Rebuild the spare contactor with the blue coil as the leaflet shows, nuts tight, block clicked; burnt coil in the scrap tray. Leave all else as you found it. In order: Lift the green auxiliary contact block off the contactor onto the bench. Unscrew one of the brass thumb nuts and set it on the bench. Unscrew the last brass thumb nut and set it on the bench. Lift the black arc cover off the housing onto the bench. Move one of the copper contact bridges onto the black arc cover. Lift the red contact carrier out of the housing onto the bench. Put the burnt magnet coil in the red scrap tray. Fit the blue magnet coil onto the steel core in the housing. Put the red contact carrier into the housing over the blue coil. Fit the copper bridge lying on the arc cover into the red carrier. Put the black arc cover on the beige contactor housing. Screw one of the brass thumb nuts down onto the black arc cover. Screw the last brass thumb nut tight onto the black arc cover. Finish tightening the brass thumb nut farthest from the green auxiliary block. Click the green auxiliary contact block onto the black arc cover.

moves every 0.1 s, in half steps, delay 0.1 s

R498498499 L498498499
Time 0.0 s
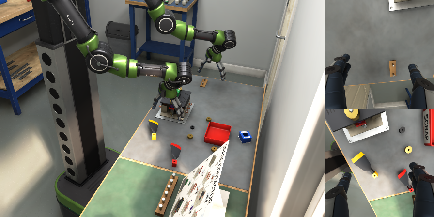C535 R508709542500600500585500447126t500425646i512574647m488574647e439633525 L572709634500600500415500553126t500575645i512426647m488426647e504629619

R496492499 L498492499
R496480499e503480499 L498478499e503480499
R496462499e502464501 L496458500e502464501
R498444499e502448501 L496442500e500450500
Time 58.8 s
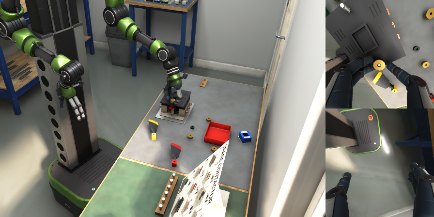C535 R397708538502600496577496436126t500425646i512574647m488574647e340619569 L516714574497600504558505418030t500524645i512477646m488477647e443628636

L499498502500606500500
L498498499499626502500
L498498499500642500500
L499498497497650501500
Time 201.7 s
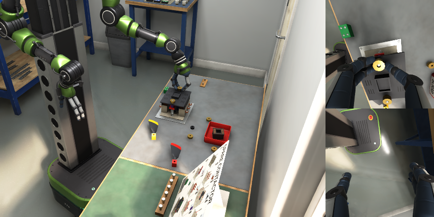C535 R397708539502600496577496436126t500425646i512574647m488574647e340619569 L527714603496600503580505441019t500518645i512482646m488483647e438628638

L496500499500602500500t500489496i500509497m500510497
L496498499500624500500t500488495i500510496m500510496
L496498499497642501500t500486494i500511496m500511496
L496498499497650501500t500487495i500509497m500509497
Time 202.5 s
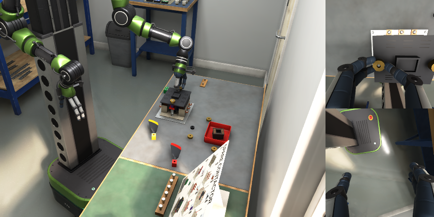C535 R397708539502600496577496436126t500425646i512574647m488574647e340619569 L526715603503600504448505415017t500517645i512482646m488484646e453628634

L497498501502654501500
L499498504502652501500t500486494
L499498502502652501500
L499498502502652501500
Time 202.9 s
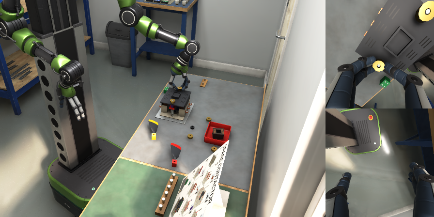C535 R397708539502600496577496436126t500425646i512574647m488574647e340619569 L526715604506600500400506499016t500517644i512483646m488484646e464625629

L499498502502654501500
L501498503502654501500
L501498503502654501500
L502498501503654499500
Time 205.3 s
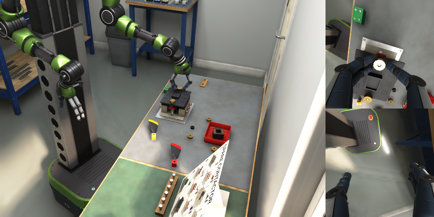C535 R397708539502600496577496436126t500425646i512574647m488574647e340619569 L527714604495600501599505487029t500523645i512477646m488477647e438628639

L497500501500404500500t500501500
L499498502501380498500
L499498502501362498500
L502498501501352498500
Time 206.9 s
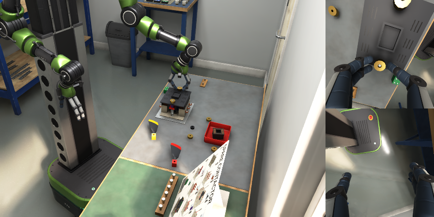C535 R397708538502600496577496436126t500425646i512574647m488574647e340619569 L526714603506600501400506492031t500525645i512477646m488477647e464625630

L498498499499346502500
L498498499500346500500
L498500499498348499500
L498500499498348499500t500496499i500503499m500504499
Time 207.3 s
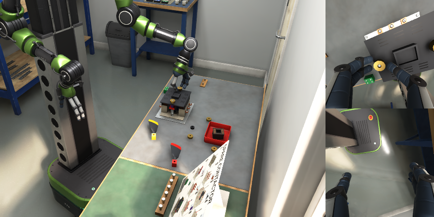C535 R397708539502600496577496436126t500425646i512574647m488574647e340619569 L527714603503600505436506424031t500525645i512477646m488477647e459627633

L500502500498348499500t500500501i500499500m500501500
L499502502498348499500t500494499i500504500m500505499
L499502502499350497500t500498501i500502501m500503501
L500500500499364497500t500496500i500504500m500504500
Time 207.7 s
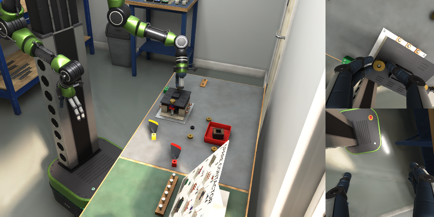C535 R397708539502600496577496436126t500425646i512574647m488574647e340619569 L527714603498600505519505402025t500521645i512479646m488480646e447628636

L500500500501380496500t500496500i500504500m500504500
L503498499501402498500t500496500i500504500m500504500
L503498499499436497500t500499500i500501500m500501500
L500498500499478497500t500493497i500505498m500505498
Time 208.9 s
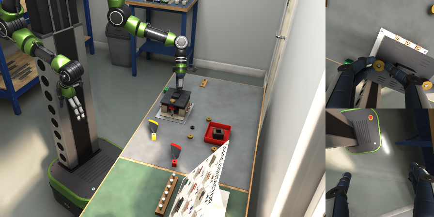C535 R397708539502600496577496436126t500425646i512574647m488574647e340619569 L526715603501600506488506401016t500517644i512483646m488484646e447628636

L497498501499654502500
L497498501501654503500
L497498501501654503500
L499498502501654503500
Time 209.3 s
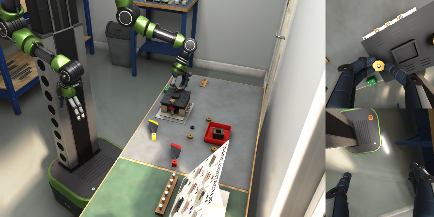C535 R397708539502600496577496436126t500425646i512574647m488574647e340619569 L526715603506600502410506457016t500517644i512483646m488484646e461626632

L499498502501654503500
L499498502501654503500
L499498502502652501500
L501498503502652501500
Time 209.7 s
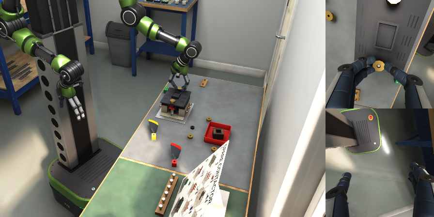C535 R397708539502600496577496436126t500425646i512574647m488574647e340619569 L526715604505600497410506544016t500517644i512483646m488484646e465625628

L502498501503654499500
L502498501503654499500
L502498501503654499500
L503498499503654499500
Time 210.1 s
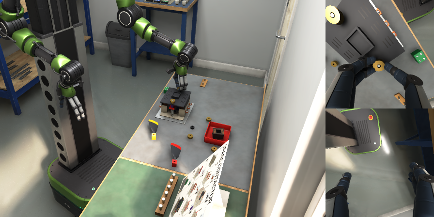C535 R397708539502600496577496436126t500425646i512574647m488574647e340619569 L526715604501600494467506594016t500517644i512483646m488485646e461626627

L503498499501654498500
L501498498501654498500
L501498498500654496500
L501498498500656496500
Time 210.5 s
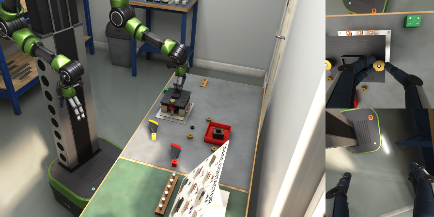C535 R397708539502600496577496436126t500425646i512574647m488574647e340619569 L527715604495600496562506578016t500517644i512483646m488485646e448628633

L499498497500648496500
L499498497500632496500
L499498497499618497500
L499496497499590497500t500492497i500506498m500506498
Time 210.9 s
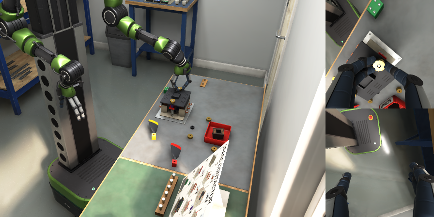C535 R397708539502600496577496436126t500425646i512574647m488574647e340619569 L527715604494600499598506517016t500517644i512483646m488485646e441628637

L498492499499554497500t500501500i500501500m500500501
L498492499499524497500t500502500i500499500m500499500
Lt500502500i500497500m500497500
Lt500503500i500496500m500496500
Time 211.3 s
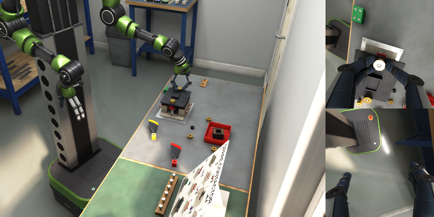C535 R397708539502600496577496436126t500425646i512574647m488574647e340619569 L527714603495600501599505485020t500520645i512482646m488483646e438628639

Lm500497500
Lm500496500
Lt500502500i500498500m500496500
L500498500500494500500
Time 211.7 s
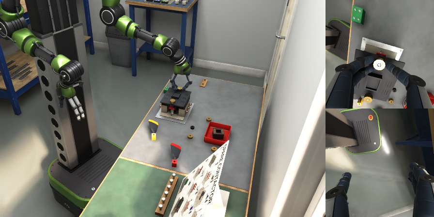C535 R397708539502600496577496436126t500425646i512574647m488574647e340619569 L527714603495600501599505485027t500523645i512478646m488479646e438628639

L499498502500464500500i500498500
L499498502500430500500t500501500m500499500
L499500504500400500500
L499500502501378498500t500501501
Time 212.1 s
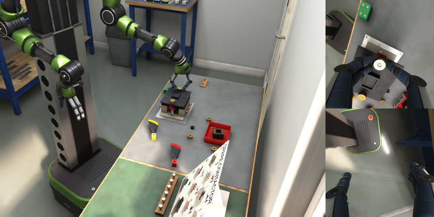C535 R397708539502600496577496436126t500425646i512574647m488574647e340619569 L527714604494600499599506509030t500524645i512477646m488477647e439628638

L499500502501360498500
L500498500501352498500
L499498502501348498500
L497498501502348501500
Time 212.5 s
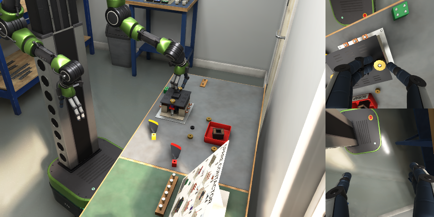C535 R397708539502600496577496436126t500425646i512574647m488574647e340619569 L526714604497600495563506578031t500525646i512476646m488477647e446628635

L497498501502346501500
L497498501501346503500
L496498500499346502500
L496498499499348502500
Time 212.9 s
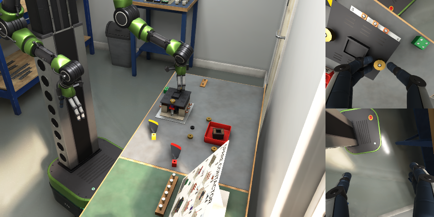C535 R397708538502600496577496436126t500425646i512574647m488574647e340619569 L526714604502600495478505597031t500525646i512476646m488477647e457627628

L496498499499348502500
L498498499499348502500
L497498501499348502500
L497498501499348502500
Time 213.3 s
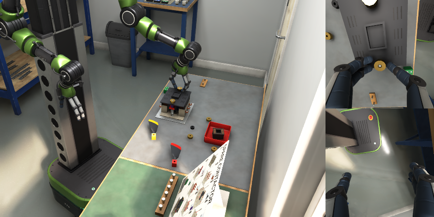C535 R397708538502600496577496436126t500425646i512574647m488574647e340619569 L526714603505600498410506544031t500525646i512476646m488477647e465625627

L498498499499348502500
L498498499499348502500
L498498499498348499500
L498498499498348499500
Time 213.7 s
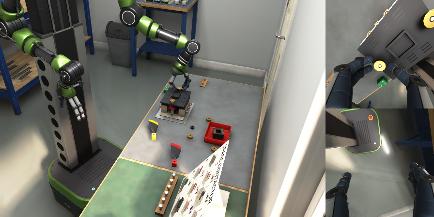C535 R397708539502600496577496436126t500425646i512574647m488574647e340619569 L526714603505600503410505457031t500525646i512476646m488477647e463626631

L498498499498346499500t500498499m500501500
L498500499498346499500t500493498i500504499m500504499
L497500501498348499500t500498500i500501500m500501500
L499502502498348499500t500501500
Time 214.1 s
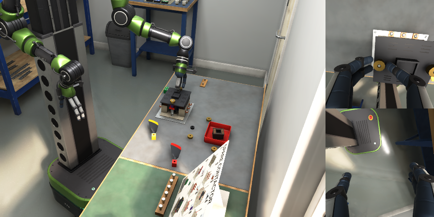C535 R397708539502600496577496436126t500425646i512574647m488574647e340619569 L527714603501600506478506403026t500521645i512478646m488478646e453628635

L499502502498352499500t500497501i500503501m500504501
L500502500499366497500m500504500
L501500498499382497500i500504500m500505500
L503498499501404496500t500501500i500505500m500504500
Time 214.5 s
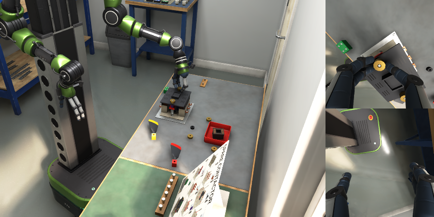C535 R397708539502600496577496436126t500425646i512574647m488574647e340619569 L527715603496600504558506418022t500520646i512480647m488481647e441628637

L503498499501440498500t500496498i500502499m500502499
L500498500501484498500t500490496i500506498m500506497
L498500499500538500500t500487495i500507497m500510496
L498500499500576500500
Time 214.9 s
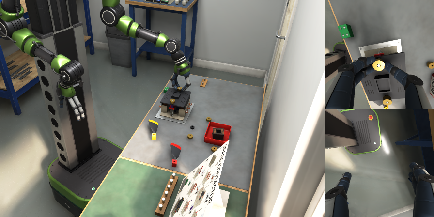C535 R397708539502600496577496436126t500425646i512574647m488574647e340619569 L527715603496600503580505440019t500518645i512482646m488482646e438628638

L496498499500608500500t500488496i500508497m500510497
L496498499498630499500t500487495i500509497m500511496
L496498499498644499500t500485494i500510496m500512495
L496498499497652501500t500484494i500511496
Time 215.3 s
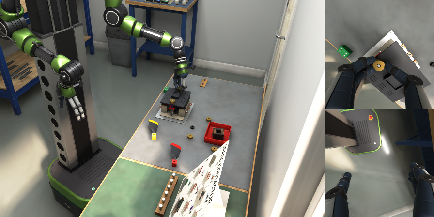C535 R397708538502600496577496436126t500425646i512574647m488574647e340619569 L527715603499600506530506405018t500518645i512483646m488483646e442628637

L496498500497654501500
L497498501499654502500m500512496
L497498501499654502500
L497498501501654503500
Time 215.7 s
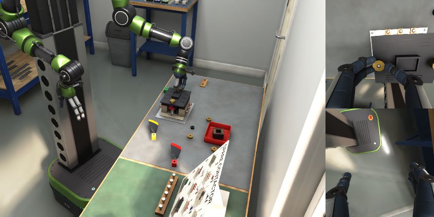C535 R397708539502600496577496436126t500425646i512574647m488574647e340619569 L526715603504600504444506417017t500517644i512483646m488483646e454628634

L499498504501654503500
L499498504501654503500
L499498502501654503500
L501498503501654503500
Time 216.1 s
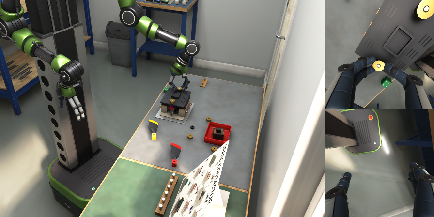C535 R397708539502600496577496436126t500425646i512574647m488574647e340619569 L526715604506600500401506492017t500517644i512483646m488484646e463626630

L501498503502654501500
L501498503502654501500
L502498501502654501500
L502498501503654499500
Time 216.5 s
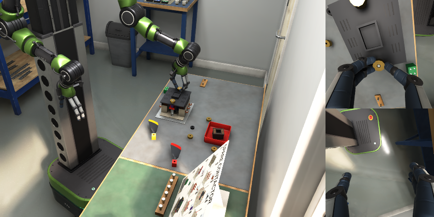C535 R397708539502600496577496436126t500425646i512574647m488574647e340619569 L526715604503600495440506580017t500518645i512483646m488484646e463625627

L502498501503654499500
L503498499503654499500
L503498499503654499500
L503498499501654498500
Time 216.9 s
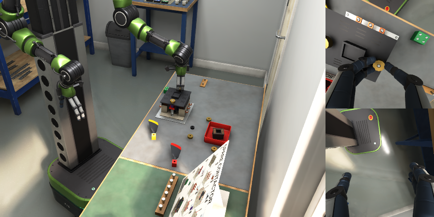C535 R397708539502600496577496436126t500425646i512574647m488574647e340619569 L527715604498600495524506597017t500518645i512483646m488484646e454627630

L501498498501656498500
L501498498499656497500
L499498497499646497500
L499498497500630496500
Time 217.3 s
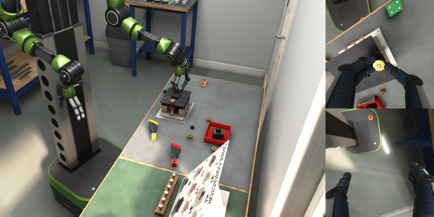C535 R397708539502600496577496436126t500425646i512574647m488574647e340619569 L527715604494600497586507551017t500518645i512483646m488484646e445628635

L499498497500616496500t500485494m500511496
L499496497500588496500t500493497i500505498m500505498
L498494499499552497500t500501500i500499500m500499500
L498492499t500502500i500499500m500498500
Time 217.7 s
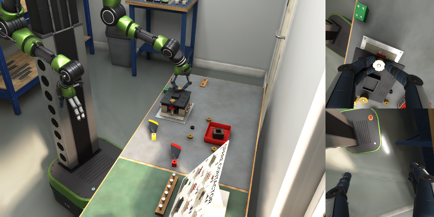C535 R397708539502600496577496436126t500425646i512574647m488574647e340619569 L527715603495600501599505490018t500518645i512482646m488484646e439628638

Lt500502500i500497500m500497500
Lt500503500i500497500m500496500
Lt500503500i500497500
Lm500497500
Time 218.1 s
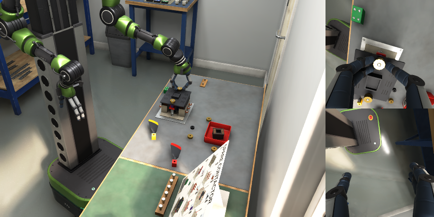C535 R397708538502600496577496436126t500425646i512574647m488574647e340619569 L527714603495600501599505485025t500522645i512479646m488480646e438628639

Lt500502500i500498500m500497500
L499500502500492500500
L499500502500462500500
L499500502500428500500
L499498502500398500500
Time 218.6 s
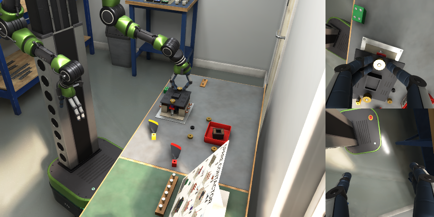C535 R397708539502600496577496436126t500425646i512574647m488574647e340619569 L527714603495600500600505496030t500524645i512477646m488477646e439628638

L499498502500374500500
L499498502501358498500i500499500
L501498503501350498500
L499498502503348499500
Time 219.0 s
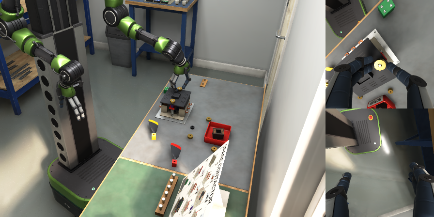C535 R397708539502600496577496436126t500425646i512574647m488574647e340619569 L526714604495600496583506555030t500524645i512477646m488477646e444628636

L499498502502348501500t500501500
L497498501501348503500
L497500501499346502500
L496500500499346502500
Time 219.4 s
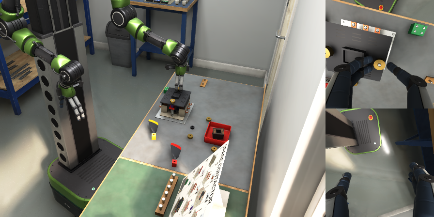C535 R397708538502600496577496436126t500425646i512574647m488574647e340619569 L527714604500600495510505599031t500525645i512476646m488477646e455627630

L496498499499348502500
L496498499499348502500
L498498499499348502500
L497498501499348502500
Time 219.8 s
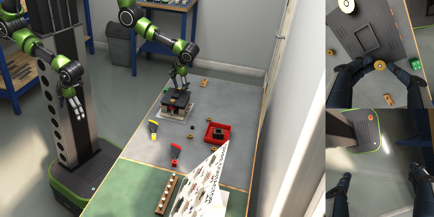C535 R397708538502600496577496436126t500425646i512574647m488574647e340619569 L526714603505600496428506569032t500525645i512476646m488477646e464625627

L497498501499348502500
L498498499499348502500
L498498499499348502500
L498498499499348502500
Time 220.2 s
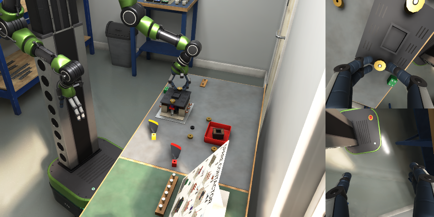C535 R397708539502600496577496436126t500425646i512574647m488574647e340619569 L527714603506600502403506476032t500525645i512476646m488477646e463626631

L498498499497348501500
L498498499498346499500
L498500499498346499500t500495499i500504499m500504499
L498500499498348499500t500500501i500501500m500501500
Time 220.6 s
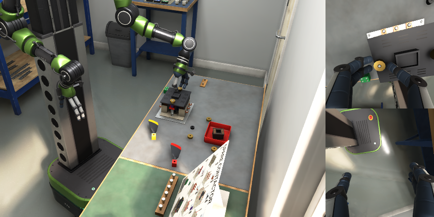C535 R397708539502600496577496436126t500425646i512574647m488574647e340619569 L527714603502600505448505415032t500525645i512476646m488477646e456627634

L499502502498348499500t500494499i500505499m500505499
L499502502501354498500t500497501i500503501m500503501
L500502500501368498500t500496501i500503501m500503501
L501500498501382496500t500502501i500503501m500503501
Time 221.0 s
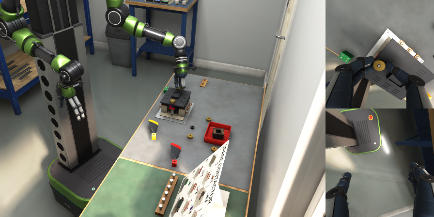C535 R397708539502600496577496436126t500425646i512574647m488574647e340619569 L527715603497600505534506406023t500520645i512480646m488481646e444628637

L503498499500408496500t500499500i500502500m500501500
L502498501499442497500t500494498i500503499m500503499
L500498500498490499500t500487495i500507497m500508497
L498500499500540500500t500490496m500508497
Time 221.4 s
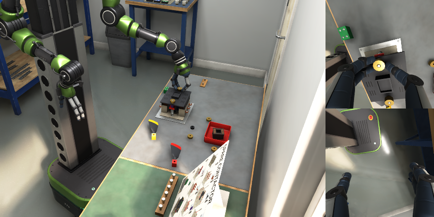C535 R397708539502600496577496436126t500425646i512574647m488574647e340619569 L527715603496600503580505440021t500519645i512482647m488481647e438628638

L498500499500580500500t500491497i500507498m500509497
L496498499500608500500t500490497i500507498m500509497
L496498499498624499500t500489496m500510497
L496498499498634499500t500487495i500508497m500511496
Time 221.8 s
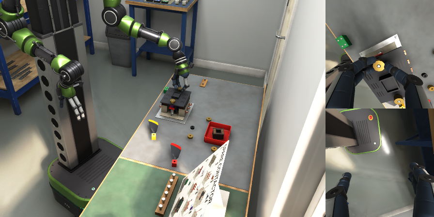C535 R397708538502600496577496436126t500425646i512574647m488574647e340619569 L527715603497600505555506417017t500518645i512484646m488482646e441628637

L496498499498638499500
L496498500498640499500t500486495i500509497m500511496
L496498500499638502500t500484494i500510496m500513495
L497498501499638502500
